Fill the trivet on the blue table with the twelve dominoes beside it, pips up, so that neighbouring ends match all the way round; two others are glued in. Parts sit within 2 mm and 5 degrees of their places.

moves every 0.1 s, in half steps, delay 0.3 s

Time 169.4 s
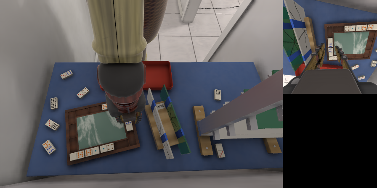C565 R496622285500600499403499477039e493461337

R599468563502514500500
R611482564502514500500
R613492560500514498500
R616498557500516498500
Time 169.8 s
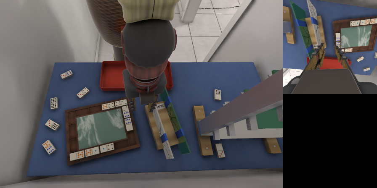C565 R511612294500600499401499484039e502452347

R618500553500516498500
R621502547502516498500
R622508543502516498500
R624522540500516498500
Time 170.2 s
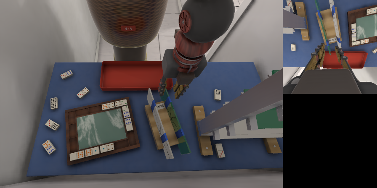C565 R535612306499600499400499495039e517450353

R625538536500516496500
R627552530500514496500
R626560524500514496500
R619562519500514498500
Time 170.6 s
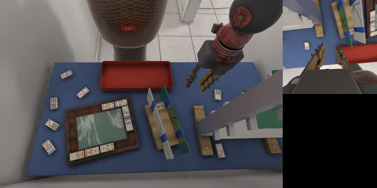C565 R560616314499600499400499506039e533455356

R607562515500514498500
R581556510500510496500
R556552507499506496500
R528542501499504496500
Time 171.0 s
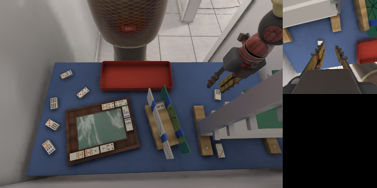C565 R584629318498600500401498516039e550468356

R510534499
R502522498
R498514502
R500506502
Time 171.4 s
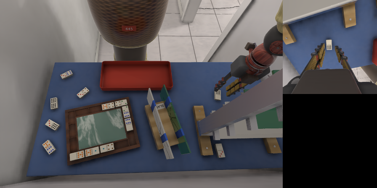C565 R592638318499600500402499519039e556477355

R498502502
hold
hold
hold
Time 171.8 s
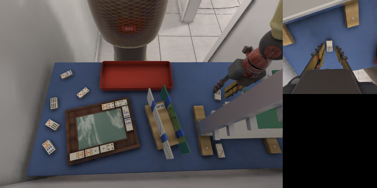C565 R593641318500600500402500519039e556479354

R500502502
R500508502
R500514502
R500516500
R500516500
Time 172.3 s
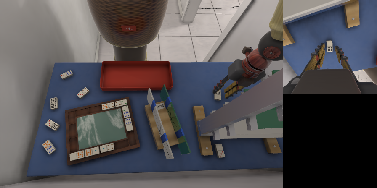C565 R593642318500600500402500519039e557480354

R498512502500500500478
R498506502
R498502502
hold
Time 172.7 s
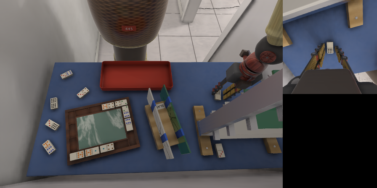C565 R593646318500600500402500519039e558483353

hold
hold
hold
R500486502
